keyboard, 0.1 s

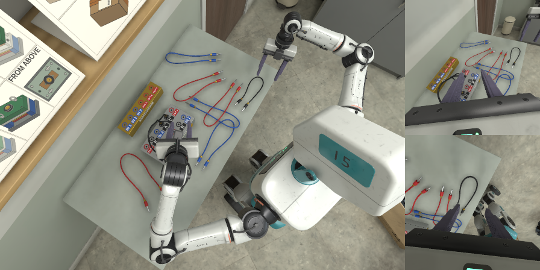R 307 945 512, -11 94 -32, 94 0 -33, 75. L -83 769 212, -2 70 71, 100 0 3, 50. Base. Camera 1085, 0 97 22, 100 0 0

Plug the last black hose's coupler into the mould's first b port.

R> a2 f15 s5 x40
